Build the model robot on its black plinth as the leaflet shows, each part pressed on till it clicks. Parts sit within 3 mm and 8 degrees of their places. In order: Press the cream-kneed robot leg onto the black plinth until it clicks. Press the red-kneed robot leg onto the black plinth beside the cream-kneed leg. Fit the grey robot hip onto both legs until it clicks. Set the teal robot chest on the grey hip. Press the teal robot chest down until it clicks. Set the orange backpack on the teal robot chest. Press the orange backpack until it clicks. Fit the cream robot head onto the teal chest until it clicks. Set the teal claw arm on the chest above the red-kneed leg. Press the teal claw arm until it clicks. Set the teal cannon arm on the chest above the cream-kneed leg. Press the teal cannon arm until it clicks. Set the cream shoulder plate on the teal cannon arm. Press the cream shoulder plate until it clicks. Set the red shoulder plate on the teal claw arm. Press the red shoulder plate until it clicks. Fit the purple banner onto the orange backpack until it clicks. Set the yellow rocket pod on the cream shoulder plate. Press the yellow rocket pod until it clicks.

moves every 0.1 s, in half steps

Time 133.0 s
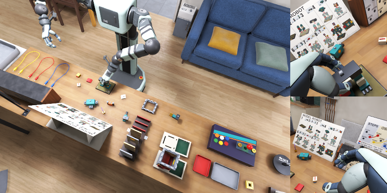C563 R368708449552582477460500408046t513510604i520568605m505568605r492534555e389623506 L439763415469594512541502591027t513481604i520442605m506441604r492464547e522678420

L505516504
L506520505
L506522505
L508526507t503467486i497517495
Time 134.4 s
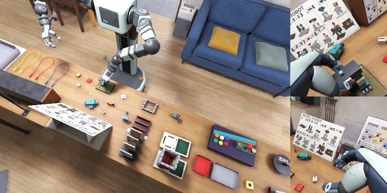C563 R368708449552582477460500408046t513510604i520568605m505568605r492534555e389623506 L439763415470594513542501591027t514481604i519441605m506441605r492464547e521677420

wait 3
Lt503471489i499515496m499513495
L500496500t501487497i500506499m499506499
L500494500t500501500i499500500m500500501
L499494502499498502500i499499500m500499500
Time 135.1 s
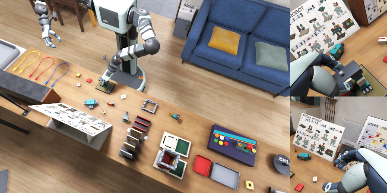C563 R368708449552582477460500408046t513510604i520568605m505568605r492534555e389623506 L439762414470594512542501591030t513483604i519440605m506440605r492464547e521677420

L499496502
Lt500499499i500499499m500499499
Lt500500499i500497500m500498500
Lt500505499i500494500m500494500r500501502
Lt500509500i501491500m500491500r500501504
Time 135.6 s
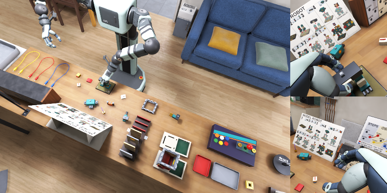C563 R368708449552582477460500408046t513510604i520568605m505568605r492534555e389623506 L439762414469594512541502591034t513485604i519438605m506439605r492464547e521677420

Lt500510500i501489500m500489500r500502505
Li501491500m499491500r500501505
Lt500504500i500495500r500501504
Lt500501501i500499500m499499500r500500503
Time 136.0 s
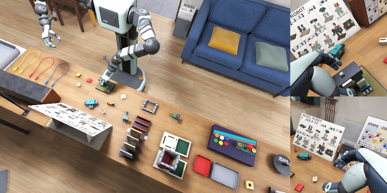C563 R368708449552582477460500408046t513510604i520568605m505568605r492534555e389623506 L439762414469594512541502591056t513495604i520426605m505426605r492466554e521677420

hold
hold
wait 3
L502496501
L506482500
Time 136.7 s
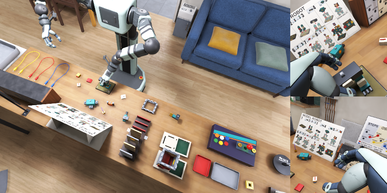C563 R368708449552582477460500408046t513510604i520568605m505568605r492534555e389623506 L439761414469594512541502591056t513495605i520426605m505426605r492466555e521677420

L511466496
L507456480500496500500
L497456461500488500500
L480478443502480501500
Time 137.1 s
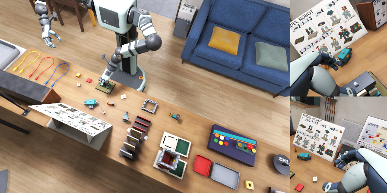C563 R368708449552582477460500408046t513510604i520568605m505568605r492534555e389623506 L439753408468594510535502594056t513495605i520426605m505426605r492466555e523671422

L464508432502474501500
L458526426502472501500e434524485
L458530426500472503500
L459528428500472503500
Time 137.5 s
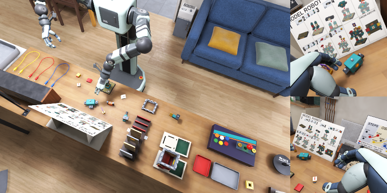C563 R368708448553582477460500408046t513510604i520568605m505568605r492534555e389623506 L430759391465594505515501599056t513495605i520426605m505426605r492466555e510674419

L458526429499474504500
L464522440499476504500
L471518451499480502500
L479512463500486500500
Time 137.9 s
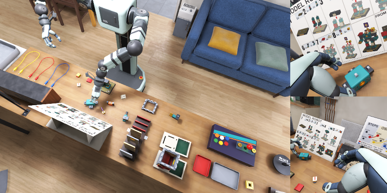C563 R368708449552582477460500408046t513510604i520568605m505568605r492534555e389623506 L423763379463593500500500600056t513495605i520426605m505426605r492466555e497680419

L485508474499490502500
L495504488499494502500
L500500497
hold
hold
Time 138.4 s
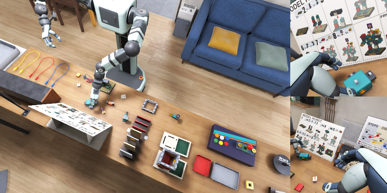C563 R368708449552582477460500408046t513510604i520568605m505568605r492534555e389623506 L421764376462593498495501600056t513495605i520426605m505426605r492466555e493682419

hold
hold
L499512502t500503500i500497500m500497500
L493524502t500504500m500496500
L489536504
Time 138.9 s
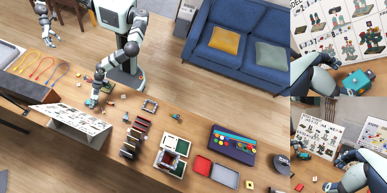C563 R368708449553582477460500408046t513510604i520568605m505568605r492534555e389623506 L420766376463593498495501600059t513496605i520425605m505425605r492466555e492684419

L488538505500502500500
L489536504
L490526502
L495518503
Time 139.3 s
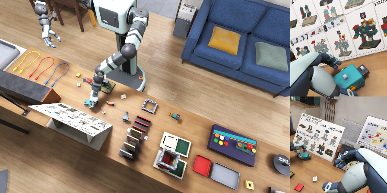C563 R368708449553582477460500408046t513510604i520568605m505568605r492534555e389623506 L417775376463593498496500600063t513499605i520423605m505423605r492466555e488689420

L497512503
L499506502
hold
hold
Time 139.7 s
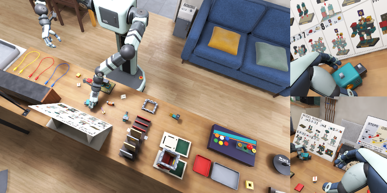C563 R368708449553582477460500408046t513510604i520568605m505568605r492534555e389623506 L416777376463593498496500600063t513499605i520423605m505423605r492466555e486691420

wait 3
L504498501
hold
hold
L502498501
hold
Lt500499500i500502500m500502500
Lt500496500i500506500m500505500
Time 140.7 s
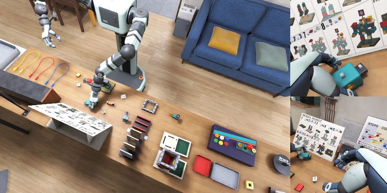C563 R368708449553582477460500408046t513510604i520568605m505568605r492534555e389623506 L417777376463593498496500600062t513498605i520424605m505424605r492466555e487691420

Lm500505500
Lt500496500i500505500m500505500
Lt500496500i500505500m500505500
Lt500496500i500505500m500505500
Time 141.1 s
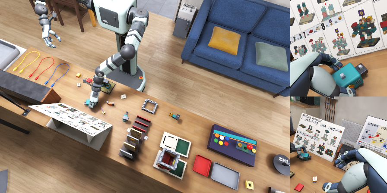C563 R368708449553582477460500408046t513510604i520568605m505568605r492534555e389623506 L417777376463593498496500600050t513493605i520431605m505430605r492466555e487691420

Lt500496500i500505500m500499500
Lt500496500i500505500
Lt500496500i500505500
Lt500501500i500505500
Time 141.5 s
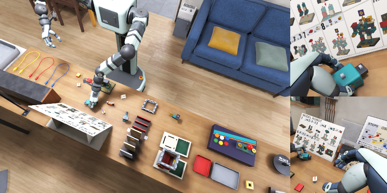C563 R368708449553582477460500408046t513510604i520568605m505568605r492534555e389623506 L417777376463593498496500600044t513490605i520438605m505428605r492466555e487691420

Li500505500
Li500502500
Lt500490499i500503499m500505500
Lt501479497i499507498m500509499r500500497
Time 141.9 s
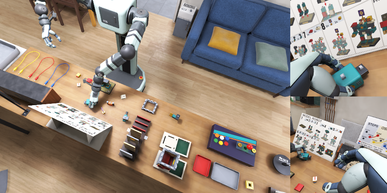C563 R368708449553582477460500408046t513510604i520568605m505568605r492534555e389623506 L417777376463593498496500600042t513489605i520440605m505430605r492466555e487691420

L502494501t502472494i499511497m500512498
L502476501t502475494i498512497m500512497e507494498
L503452505500502500500t503476494i498520495m500510498r500500498
L517434526500508500500r500500498
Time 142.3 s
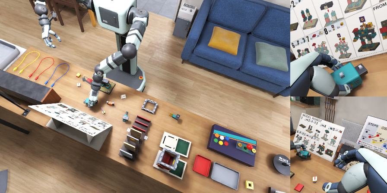C563 R368708448553582477460500408046t513510604i520568605m505568605r492534555e389623506 L417770377463593499497500600035t511485604i521439605m505437604r492466552e489688420

L531424550500516500500t504476494r500500498
L542428568502524501500m500508498r500500498
L545438576502528501500
L547442580501528498500t505475493r500499498e580458506
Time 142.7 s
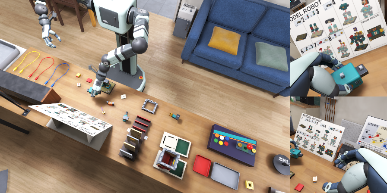C563 R368708449553582477460500408046t513510604i520568605m505568605r492534555e389623506 L426756392463593505515500599035t511485605i521439605m506437604r492466549e504675419

L547444580501528498500e576464510
L547444580500528500500
L545446579502528501500m499507498r500499499
L539462568502526501500
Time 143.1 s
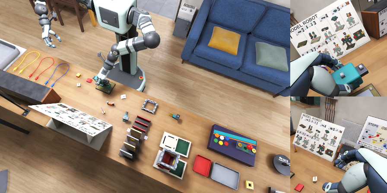C563 R368708449553582477460500408046t513510604i520568605m505568605r492534555e389623506 L436744409464593513535500594035t512485605i521439605m505437604r492464548e520667422

L529482555501520498500
L516506530501510498500
L505522510
L500518503
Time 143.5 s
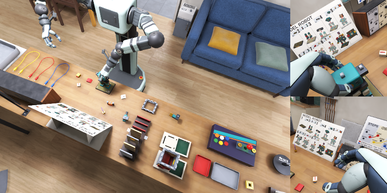C563 R368708449553582477460500408046t513510604i520568605m505568605r492534555e389623506 L439746414466593516541500591035t512485605i521439605m505437604r492464547e526667424

hold
hold
hold
hold
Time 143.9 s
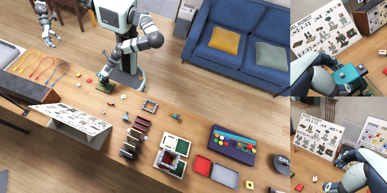C563 R368708449552582477460500408046t513510604i520568605m505568605r492534555e389623506 L439746414466593516541500591035t512485605i521439605m505437604r492464547e526668424

hold
L499498502
Lt505475493
hold
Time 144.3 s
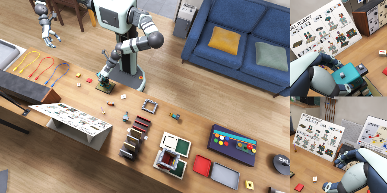C563 R368708449552582477460500408046t513510604i520568605m505568605r492534555e389623506 L438746414466593516541500591035t513485605i521439605m505438604r492464547e526668424

hold
L502502501498498499500
L503506503497494500500
L503508503497490500500
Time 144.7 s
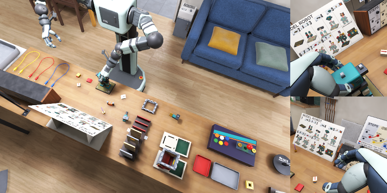C563 R368708449552582477460500408046t513510604i520568605m505568605r492534555e389623506 L439748414466593514538501592035t514485605i521439606m505438604r492464547e525668423

hold
L500502503
L500504503
L502508501
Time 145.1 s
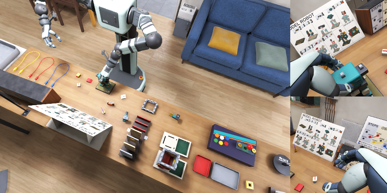C563 R368708449552582477460500408046t513510604i520568605m505568605r492534555e389623506 L439749414465593513537501593035t514485605i521439606m505438604r492464547e523668423

L502508501
L502508501
L500508503
L500508503
